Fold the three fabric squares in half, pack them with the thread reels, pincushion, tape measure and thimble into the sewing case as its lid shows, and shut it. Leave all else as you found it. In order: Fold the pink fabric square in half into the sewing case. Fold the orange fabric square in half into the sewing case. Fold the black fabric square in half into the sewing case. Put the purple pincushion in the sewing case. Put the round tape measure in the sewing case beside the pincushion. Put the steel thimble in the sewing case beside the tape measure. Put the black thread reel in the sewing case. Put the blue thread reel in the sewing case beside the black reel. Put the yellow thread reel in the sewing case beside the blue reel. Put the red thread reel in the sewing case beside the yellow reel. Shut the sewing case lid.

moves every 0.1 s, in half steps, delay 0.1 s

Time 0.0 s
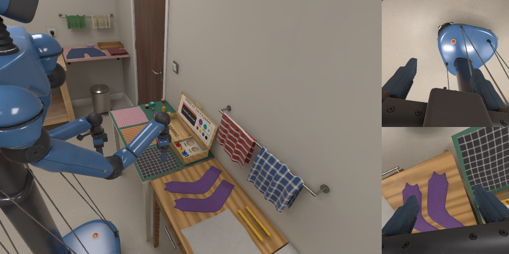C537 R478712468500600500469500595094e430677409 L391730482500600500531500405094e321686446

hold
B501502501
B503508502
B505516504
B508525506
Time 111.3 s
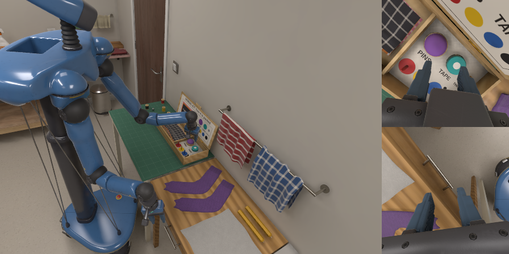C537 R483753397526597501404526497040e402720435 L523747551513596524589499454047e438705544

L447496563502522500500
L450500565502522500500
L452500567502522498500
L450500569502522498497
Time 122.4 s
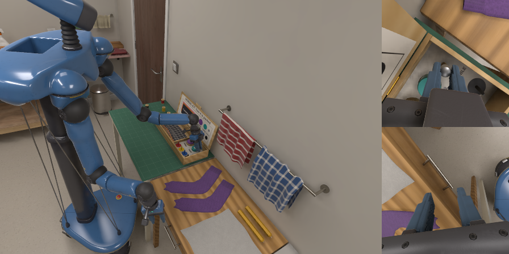C537 R483753397526597501404526497040e402720435 L537759534527594480442500419018e441703548

L502510500
L500508500
hold
hold
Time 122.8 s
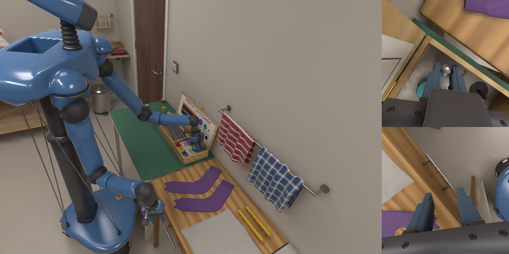C537 R483753397526597501404526497040e402720435 L538762533528594480442500419018e442702547

hold
L500502500
L500504500
L500504500
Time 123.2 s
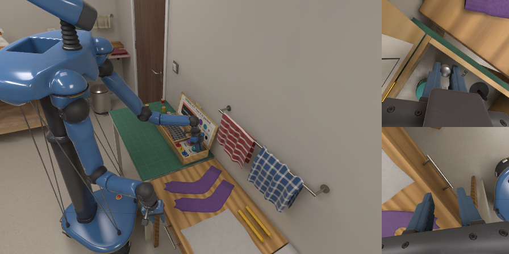C537 R483753397526597501404526497040e402720435 L538762533528594480442500419018e442702547

L498506500
L498508500
L498510500
L500510500
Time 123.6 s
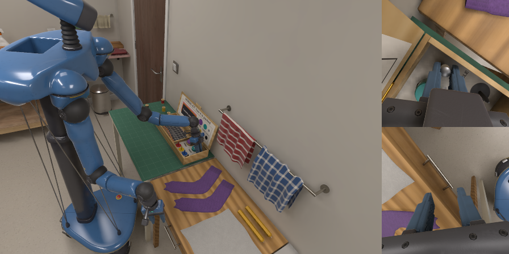C537 R483753397526597501404526497040e402720435 L538764533528594480442500419018e442702547

L500508500
L500504500
L500504500
hold
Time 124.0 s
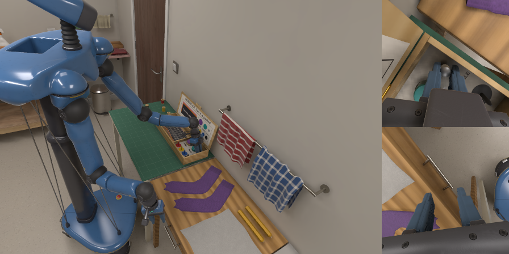C537 R483753397526597501404526497040e402720435 L538765533528594480442500419018e442702547

hold
hold
L500500500500500500510
L500500500500500500507
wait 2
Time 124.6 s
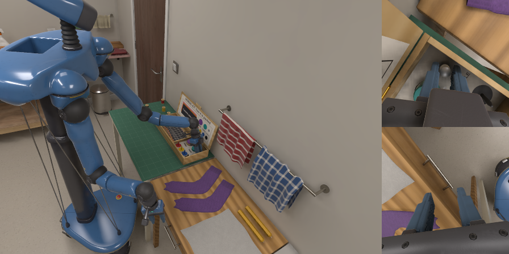C537 R483753397526597501404526497040e402720435 L538766533528594480442500419028e442702547

hold
hold
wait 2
L496480502
L494458505
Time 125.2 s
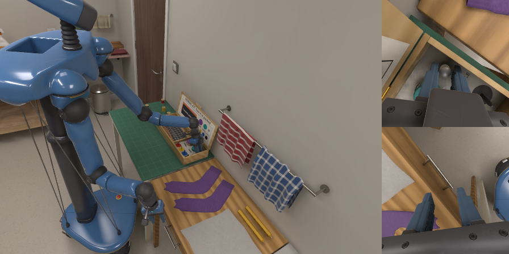C537 R483753397526597501404526497040e402720435 L538765533528594480442500419025e442702547

L489444507
L477440514
L457442532500498500500
L440446547500498500503
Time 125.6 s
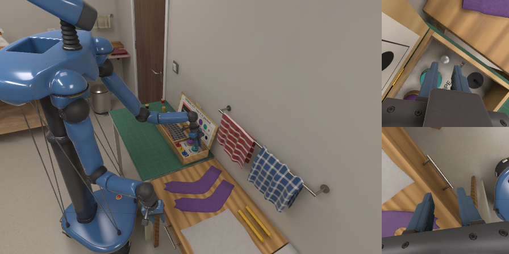C537 R483753397526597501404526497040e402720435 L534753536528594481442501419025e439704548

L433464554500498502500
L435482560500496502504
L437494562
L439500562500498502503
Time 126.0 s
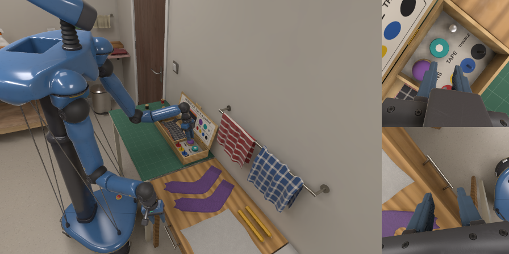C537 R483753397526597501404526497040e402720435 L520746549528594481444501417029e428711552

L439502562500498504500
L437502564500498502500
L436502566502496502500
L436500566502496502503
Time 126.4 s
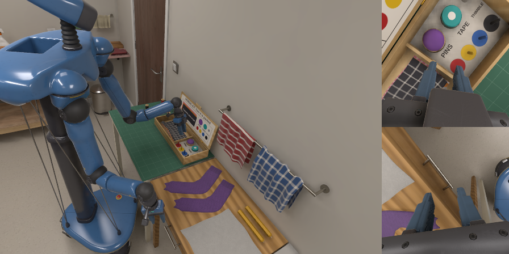C537 R483753397526597501404526497040e402720435 L506746563528594482445500416032e417716556

L438500566
L438502568500498502500
L436502570500496502500
L436500570502496502503
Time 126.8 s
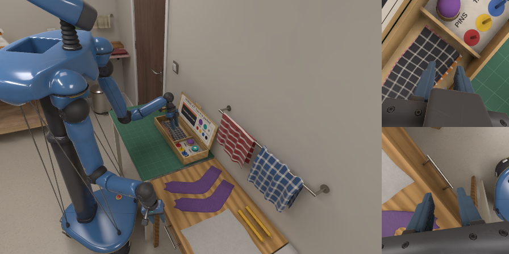C537 R483753397526597501404526497040e402720435 L493746576527595483447500415035e408718558

L436500572
L436502572500498502500
L438500574500496502500
L438500574502496504503
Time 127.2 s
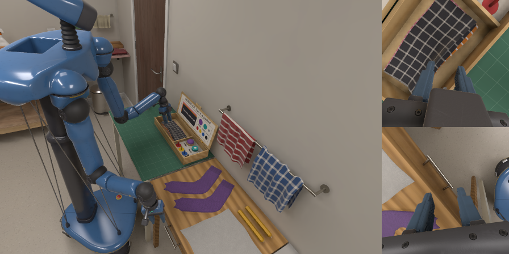C537 R483753397526597501404526497040e402720435 L477746594527595484449500414038e401720560

L438502574
L438502574502498502500
L440500576502496502500
L442500575500496502503
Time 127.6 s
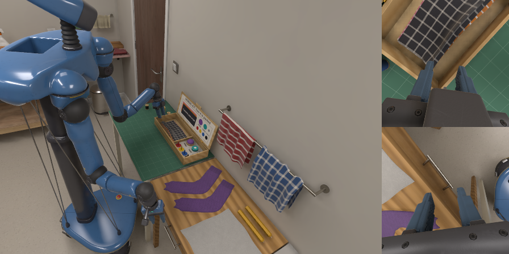C537 R483753397526597501404526497040e402720435 L463746610526595485451500413041e399720563

L443500577500496502500
L445502577
L447502577502498502500
L449502577504496502503
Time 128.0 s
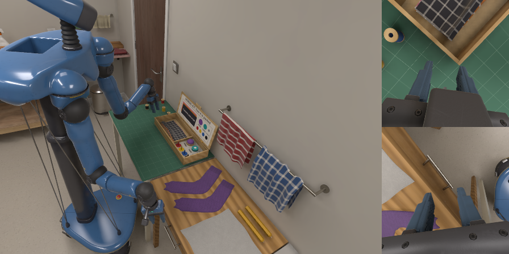C537 R483753397526597501404526497040e402720435 L451747627526596486453499412044e398718569

L449502577
L449500577502496502500
L452498574
L454502574500498502500
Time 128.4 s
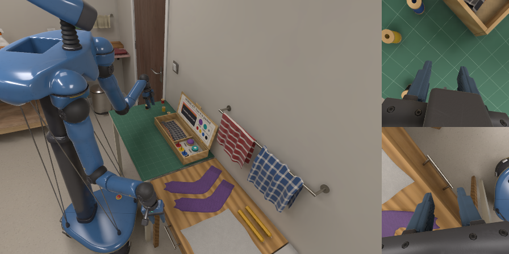C537 R483753397526597501404526497040e402720435 L439747644525596488456500410047e398716579

L457512576500498502500
L459522576502496502503
L462530572
L468534565502498502500
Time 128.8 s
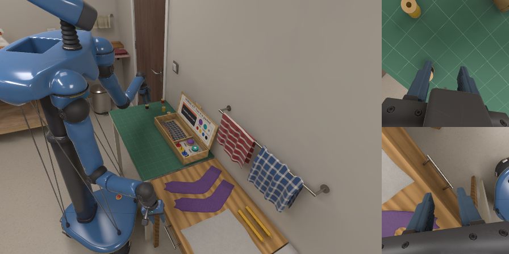C537 R483753397526597501404526497040e402720435 L431750659525596488457500410047e397711590

L477528552
L483520538
L492510519
hold
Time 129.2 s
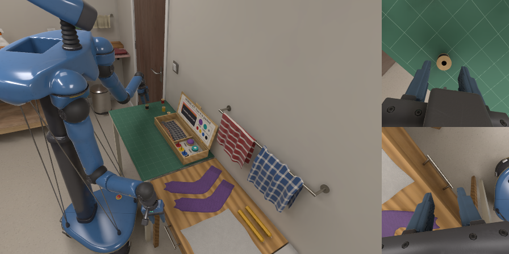C537 R483753397526597501404526497040e402720435 L424757671524596489458500409050e396706599

L500498500
hold
hold
hold
L502506500
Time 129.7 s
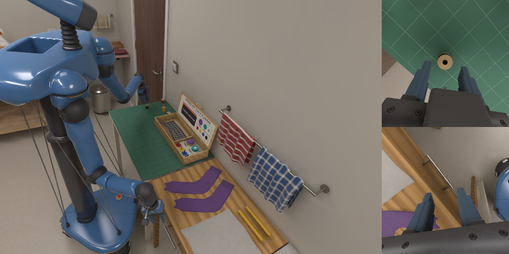C537 R483753397526597501404526497040e402720435 L424757671524596489458500409050e396706600

L502514500
L504522498
L506526497
L506530497
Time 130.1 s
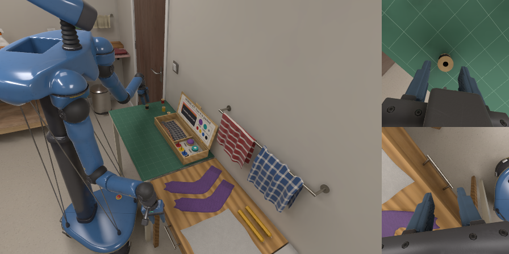C537 R483753397526597501404526497040e402720435 L425760671524596489458500409050e396706599

L504528498
L504522498
L504516498
hold
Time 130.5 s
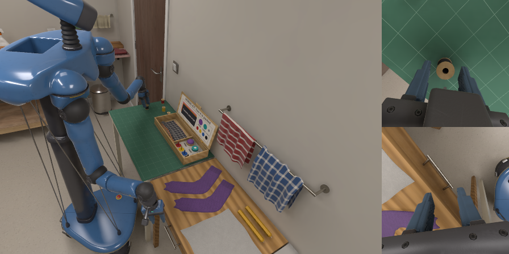C537 R483753397526597501404526497040e402720435 L426766671524596489458500409050e396706599

L500502500
hold
hold
L500498500500500500494
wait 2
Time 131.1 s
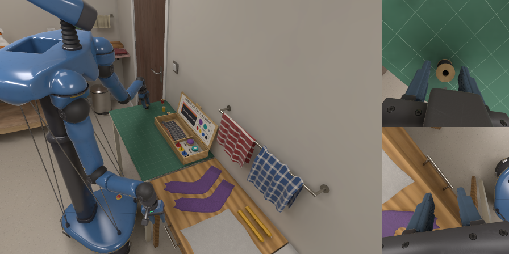C537 R483753397526597501404526497040e402720435 L426767671524596489458500409050e396706599

hold
L500500500500500500494
L500500500500500500494
L500500500500500500494
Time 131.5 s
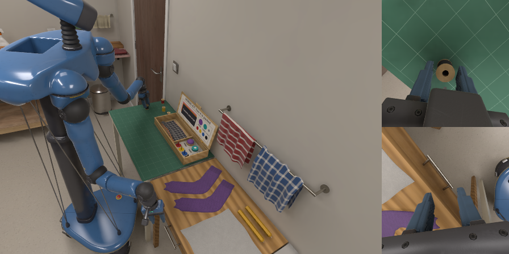C537 R483753397526597501404526497040e402720435 L426767671524596489458500409041e396706599

L500500500500500500494
L500498500500500500494
L500498500500500500494
hold
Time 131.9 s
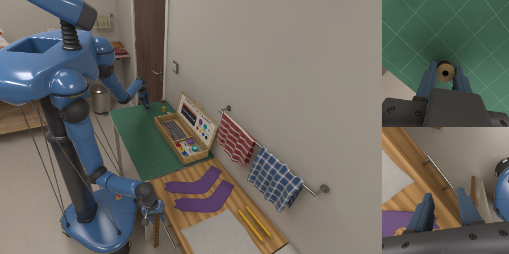C537 R483753397526597501404526497040e402720435 L426767671524597489458500409030e396706599

hold
L500500500500500500494
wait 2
L502480500
L506460497
L515450493
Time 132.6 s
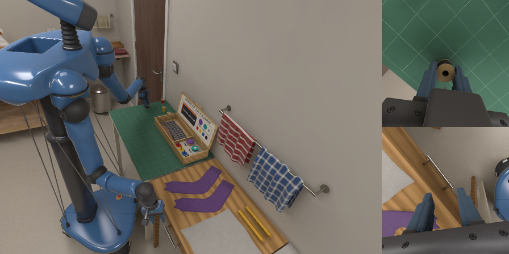C537 R483753397526597501404526497040e402720435 L427765671524597489458500409030e396706599

L525450486
L544454470
L560462456
L571470445
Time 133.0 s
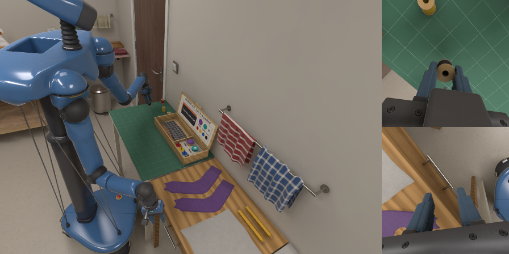C537 R483753397526597501404526497040e402720435 L434753666524597489458500409030e399707597

L573474439
L571482438
L565488440500502500500
L563490440500504500500
